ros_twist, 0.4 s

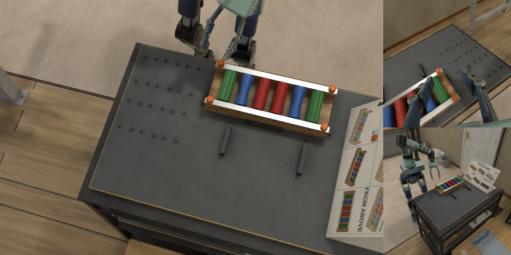R 439 156 218, 69 -17 -70, -23 -97 1, 70. Camera 1131 452 1485, -32 -19 -93, -39 92 -6

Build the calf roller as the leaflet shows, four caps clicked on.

finished: true
